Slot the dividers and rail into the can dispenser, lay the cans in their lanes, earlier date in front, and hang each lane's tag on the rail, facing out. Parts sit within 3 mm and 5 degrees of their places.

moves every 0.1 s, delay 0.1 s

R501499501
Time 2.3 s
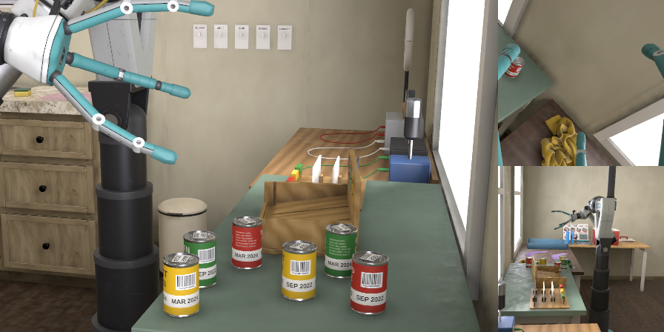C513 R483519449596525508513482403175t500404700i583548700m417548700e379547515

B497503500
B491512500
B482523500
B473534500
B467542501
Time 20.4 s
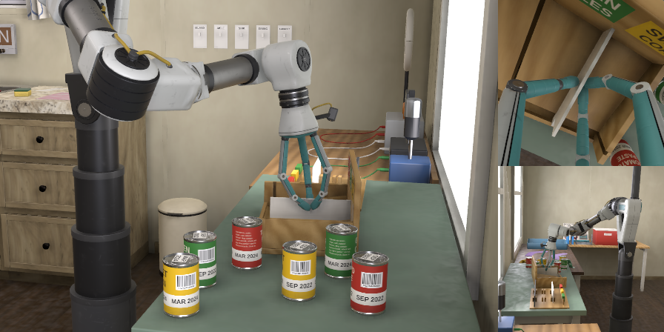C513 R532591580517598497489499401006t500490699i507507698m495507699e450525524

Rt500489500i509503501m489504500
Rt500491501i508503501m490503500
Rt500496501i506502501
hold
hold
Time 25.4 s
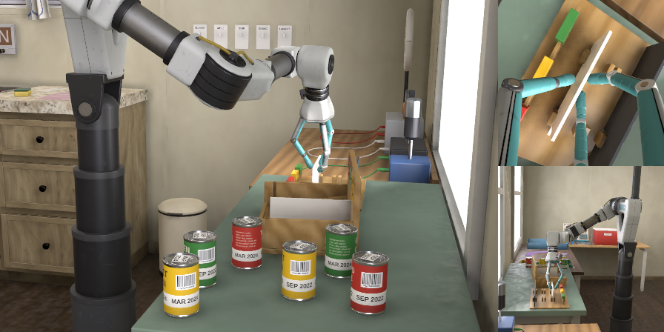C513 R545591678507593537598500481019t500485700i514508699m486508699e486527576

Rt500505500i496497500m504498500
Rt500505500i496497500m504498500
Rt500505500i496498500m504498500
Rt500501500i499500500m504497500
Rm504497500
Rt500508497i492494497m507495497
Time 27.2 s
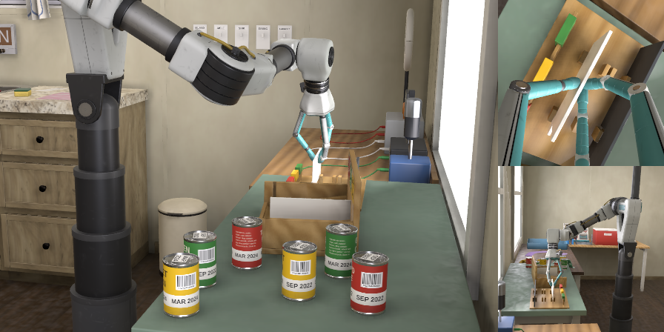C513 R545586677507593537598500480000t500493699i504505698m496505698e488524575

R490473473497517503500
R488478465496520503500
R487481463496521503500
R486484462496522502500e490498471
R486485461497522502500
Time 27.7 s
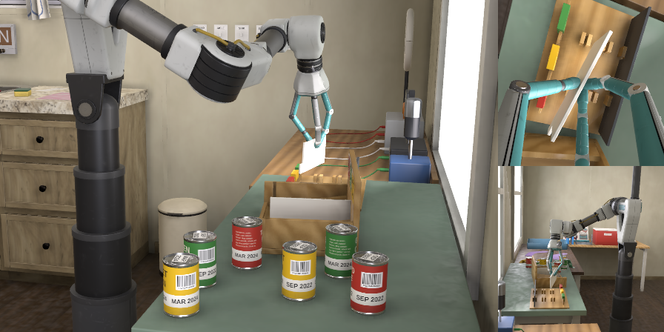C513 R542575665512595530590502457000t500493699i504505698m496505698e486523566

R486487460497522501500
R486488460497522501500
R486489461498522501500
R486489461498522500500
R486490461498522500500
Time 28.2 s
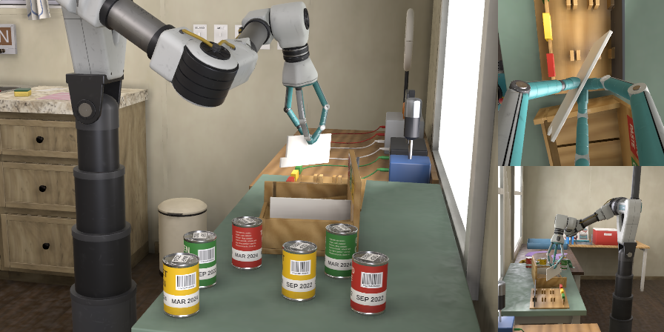C513 R537569646520596521570501429000t500493699i504505698m496505698e480523553

R487490460498522499500e482499474
R487492460499522499500
R488494459499522499500
R488498459499522499500
R490501459500521498500
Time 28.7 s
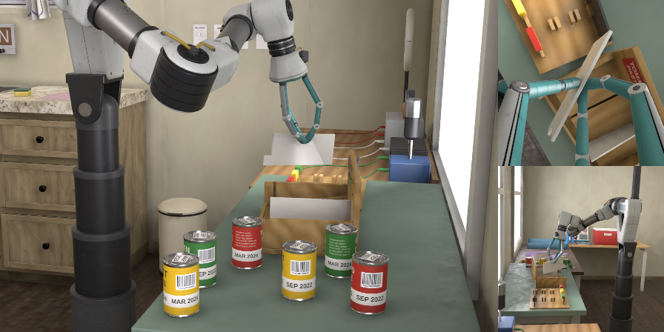C513 R532566627526596512542500409000t500493699i504505698m496505698e472524542

R492507460500521497500
R495514462500522496500e471505478
R499523468500522496500
R503529476501521496500
R505529485501517497500
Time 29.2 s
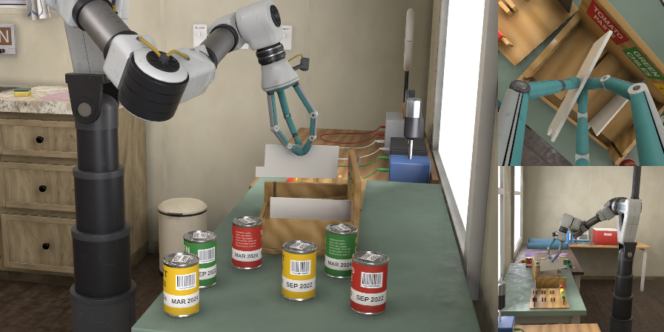C513 R530570609533594503510499401000t500493699i504505698m496505698e460527532

R506524492500513497500
R504514498500508498500
hold
hold
hold
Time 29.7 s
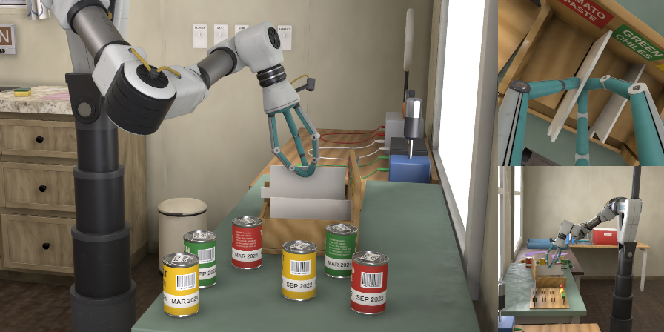C513 R532579604536593497491501400000t500493699i504505698m496505698e455532533

hold
R501500502
R503502502
R504503502499501500500
R505503501
R504503501
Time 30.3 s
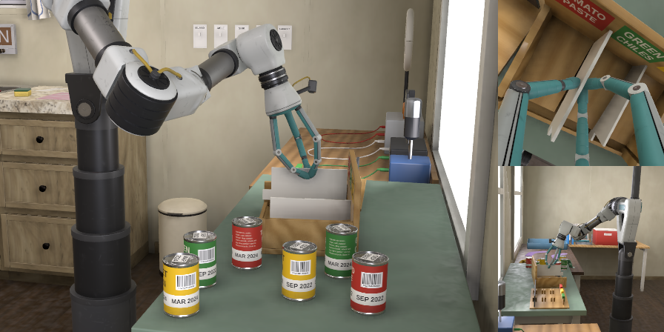C513 R533581604536593497491500400000t500493699i504505698m496505698e456532534

R502504501
R500505501
R499506501
R499506501
R499506501
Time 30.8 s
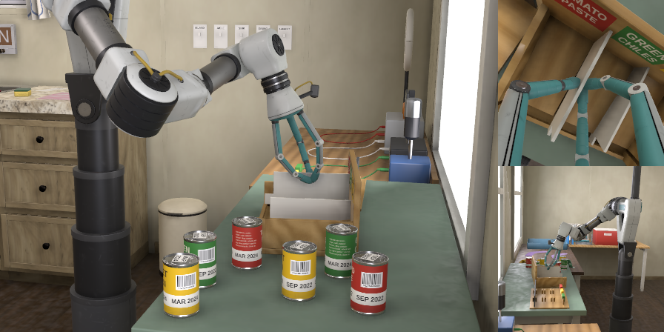C513 R534583604536593496491500400000t500493699i504505698m496505698e456533535

R499506501
R499506501
R499506502
R499506502e499498497
R499506501e499498497
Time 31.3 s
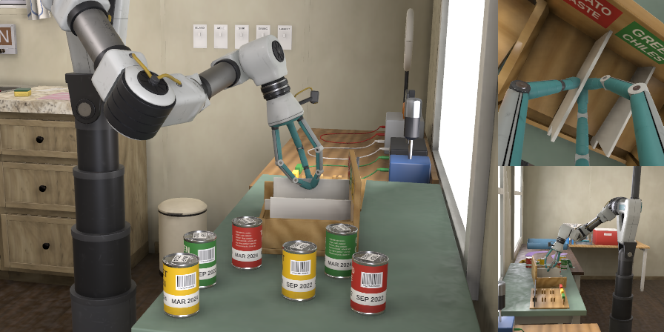C513 R534586604536593496491500400000t500493699i504505698m496505698e455534535

R499505501
R499505501
R499506501
R499506501
R499506501
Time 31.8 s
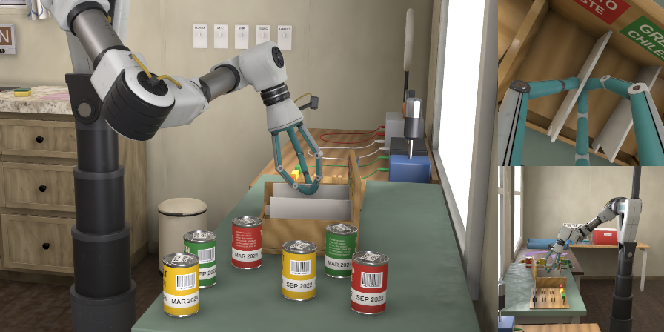C513 R534589604536593496491500400000t500493699i504505698m496505698e454534535

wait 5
R499500501
hold
hold
Rt500520492i477485488m523485488
R500500501500500501500t500503499i496497499m504497499
Rt500499500i501500500m499500500
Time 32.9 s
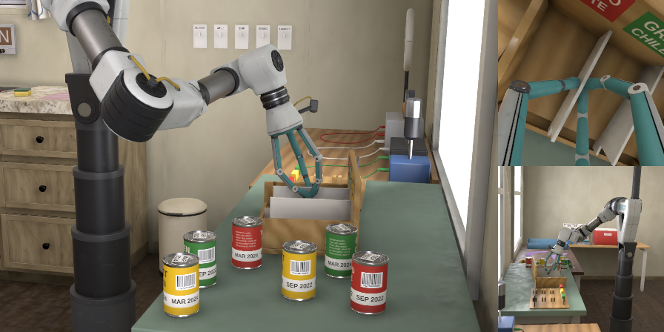C513 R534591604537593496491500400000t500493699i504505698m496505698e454535535

Rt500499500i501501500m499501500
Rt500499499i501501499m499501499
Rt500498500i502501500m498501500
Rt500492500i507502500m493503500
R499499501t500489501i510503501m490503501
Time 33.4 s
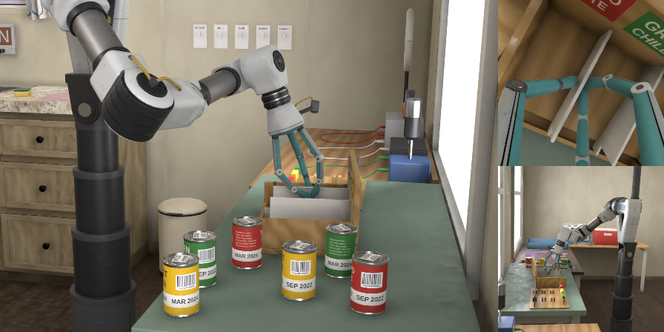C513 R534591604536593497491500400008t500489699i507507698m493507698e454535535

Rt500492501i509503501m491503501
hold
Rm497501500
Ri501500500
Ri501500500m499500500
hold
R499498501
R499498500
R499497499
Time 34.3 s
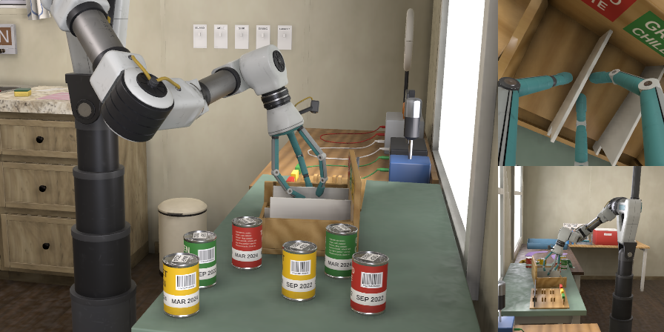C513 R534591604536593497491500400028t500480700i517510699m482511699e454535535

R499495500
R499490501
R499482501500499500500
R500472503500496500500
R502464505499490502500e513482493
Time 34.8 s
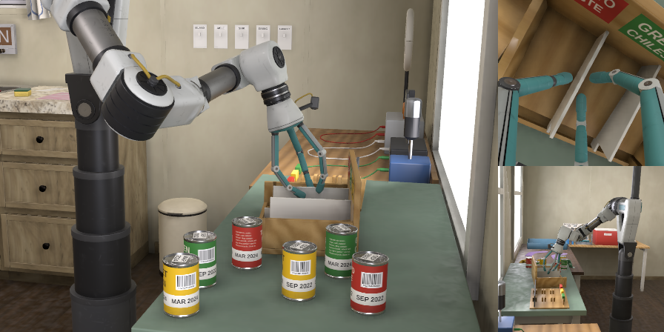C513 R534588604536593497491500400028t500480700i517510699m482511699e454534535

R506460511499484503500e520477495
R511461519499479504500
R515466528499478504500
R519474534499477504500
R521481539500477504500
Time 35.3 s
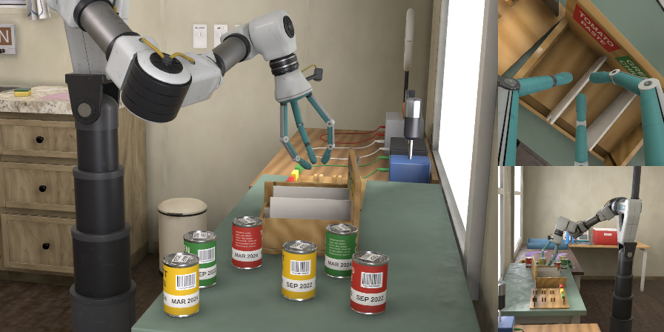C513 R537573609532595503514499401028t500480700i517510699m482511699e463526535

R522487540500477503500
R522492541501477502500
R522496542501477501500e526489524
R523499542501477501500e524489525
R523500542502477500500e523490526
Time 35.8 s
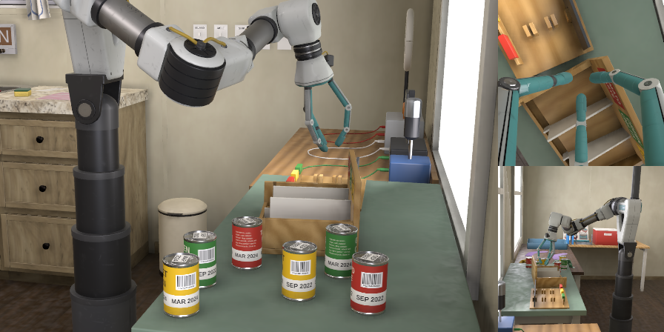C513 R547568627524596513548500412028t500480700i517510699m482511699e477521546

R523502542502477500500e521492528
R523504541502478499500e519493529
R523505541503478499500e518493530
R522507541503478498500
R522509541504477498500
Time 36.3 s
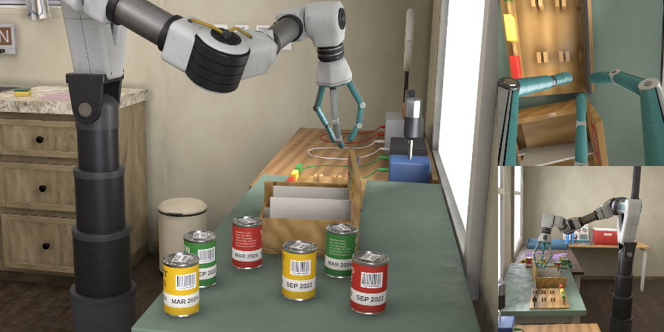C513 R557569646517596523575502434028t500480700i517510699m482511699e487517560

R522511540504477497500
R521515539504477497500
R520521536504478496500
R517525530504480496500
R511525520503483496500
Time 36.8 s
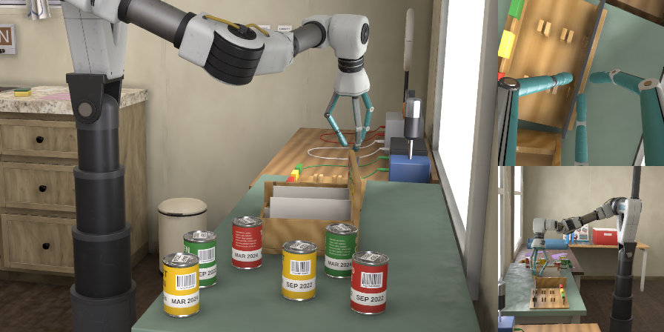C513 R566575664510594534593503464028t500480700i517510699m482511699e493515576

R505521511503488497500
R501512505502493498500
hold
hold
hold
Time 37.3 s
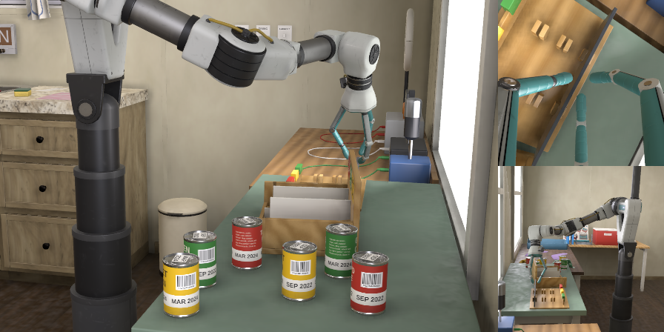C513 R569583670507592539598501481028t500480700i517510699m482511699e493517582

R499511501
R499523500
R498530500499500500500
R499527501e497507506
R498517501
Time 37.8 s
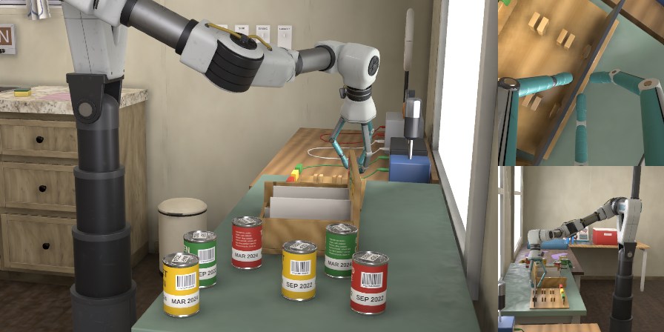C513 R569591670507592539598501481028t500480700i517510699m482511699e492519583

R499508501
hold
Rt500504500i498499500m502498500
Rt500506500i496498500m504497500
Rt500506500
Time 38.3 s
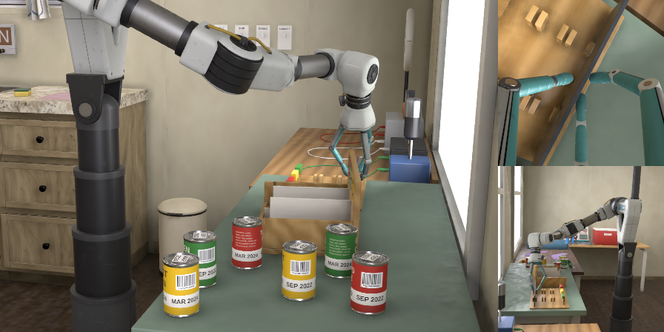C513 R569594670507592539598501481025t500482700i516510699m483510699e492520584

Rt500506500i496498500m504498500
Rt500506500i496497500m504498500
Rt500506500m504498500
Rt500506500i496497500m504497500
Rt500501499i496497500m500499500
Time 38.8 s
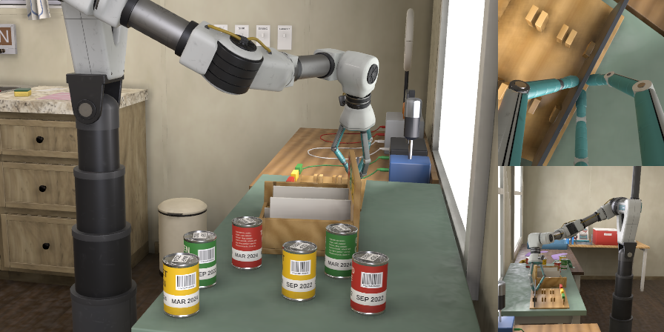C513 R569594670507592539598500481012t500490700i511507700m489507700e492520584

Ri495497500
R499499501i495496500
Rt500508498i493495497m508495497
Rt500521492i479486489m524486489
Rt500532485i466478479m536479480
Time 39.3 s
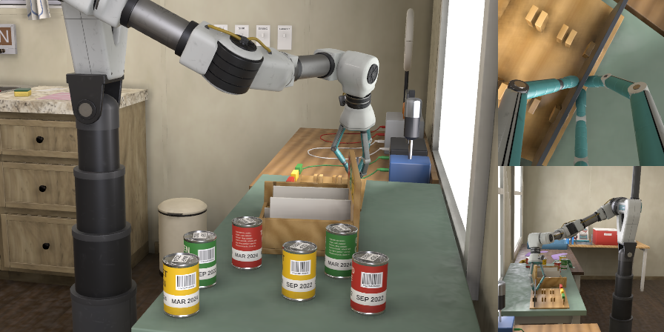C513 R569594670507592539598500481006t500491700i506506700m492506699e492520584

Rt500535482i465475476m534477479
Ri464476476m535477478
Rt500532484i464475476m535476478
Rt500532485
hold
hold
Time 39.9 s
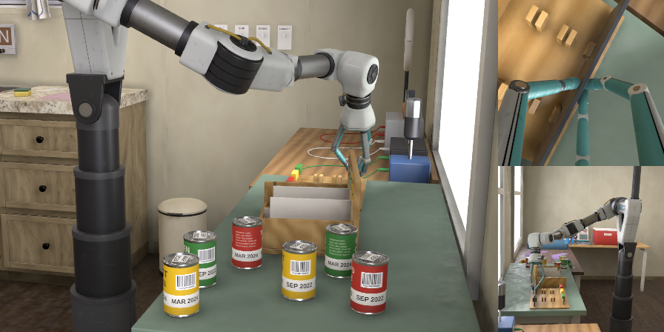C513 R569594670507592539598501481001t500493698i503506698m496506697e492520584

R499487501
R499475501500499499500
R499466501499496498500
R498466501497492497500
R498466500495486495500
R497468499494481494500
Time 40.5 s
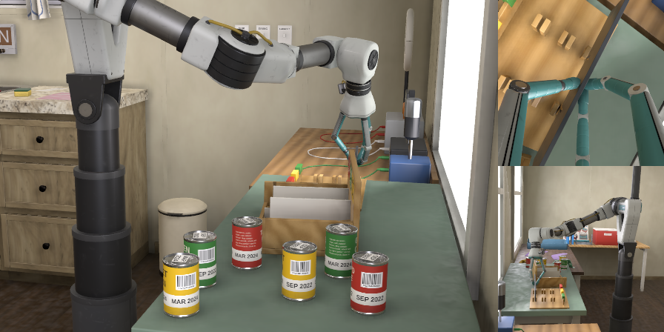C513 R569585670507592538599498485001t500493698i503506698m496506697e493517582

R495469498493479493500
R493471495493478493500
R491472493493477493500e507478492
R490474490493477494500
R488476488493477495500
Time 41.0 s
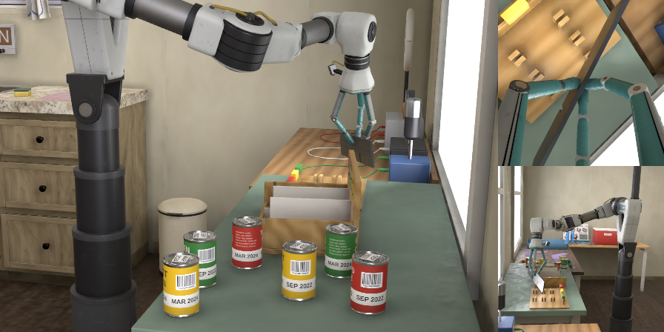C513 R567572667507595531598488517001t500493698i503506698m496506697e497509580

R486478486493477495500
R485481484493477495500
R484482483493477495500t500531485i464474476m534475477
R483485482493477496500
R482487482493477496500
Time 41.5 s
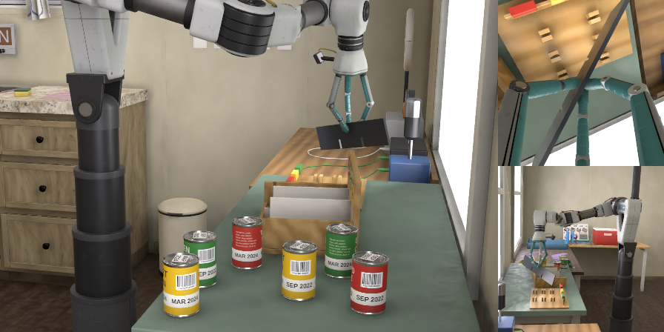C513 R561564660505597523584483551001t500493698i503506698m496506697e498502574

R482489481493477497500
R481491481494477497500
R481492480494477498500
R481494480494477498500
R481495480493476498500e496490483
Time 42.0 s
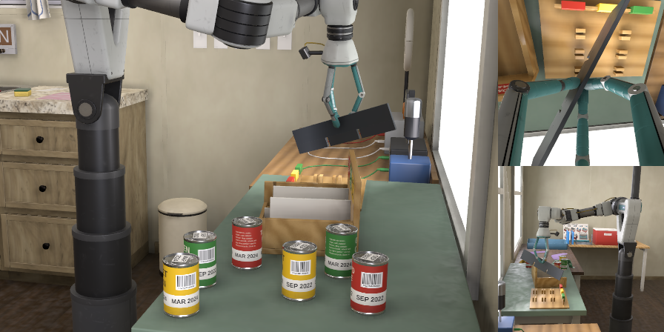C513 R554559650504599515560485578001t500493698i503506698m496506697e496498566

R481496480493476499500e496489483
R481497480493476499500
R481497480494477499500
R481499479494477500500
R481499480494476500500
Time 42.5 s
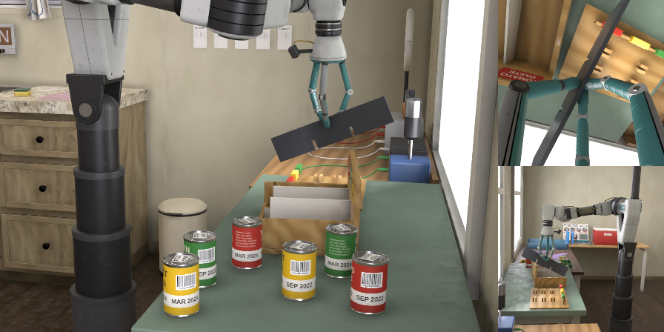C513 R546558640503600507528493596001t500493698i503506698m496506697e494494558

R481500479494476501500
R481500480494476501500
R481500480494477501500
R481501480494477501500
R481501480494477502500
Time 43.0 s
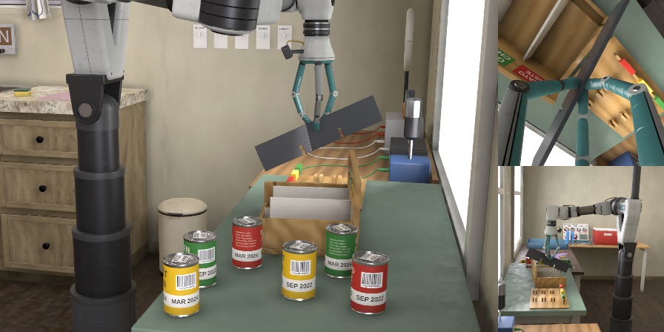C513 R538559630502600499491501600001t500493698i503506698m496506697e491492551

R481502480494476503500
R481502480494476503500
R481502480494476503500e492492485
R482503479494477503500t500531486i465473476m534474477
R482503480494477504500
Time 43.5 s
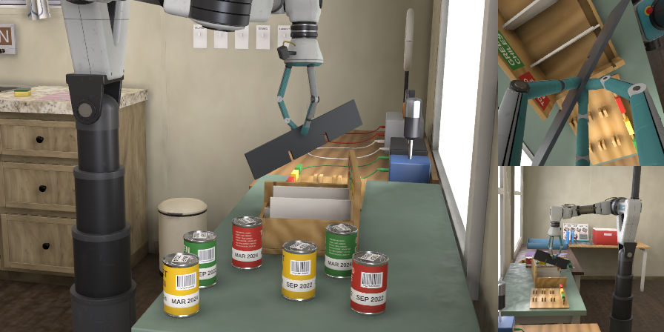C513 R530560619500600490456509589001t500493698i503506698m496506697e488490544

R481504480494477504500
R481504480495477505500
R481505480495477505500
R481506480495477505500
R482507481495477506500
